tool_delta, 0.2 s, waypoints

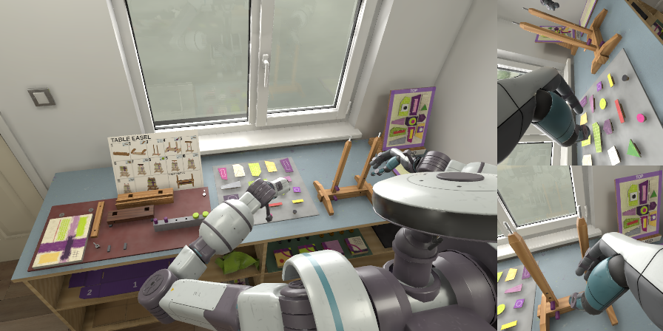R 563 851 950, -59 78 20, 31 -1 95, 38, tips 22 29 153, 30 87 155, 6 87 155. L 117 943 894, -23 77 60, -87 10 -47, 14, tips 21 -34 153, 23 -82 155, 9 -55 93. Base. Camera 1112, 1 67 75, 100 -2 0

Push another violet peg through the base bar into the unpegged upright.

R472569453518507482501t500500499m500500500 L458591510498528480501t500500500i500500500m500500500 B500500500
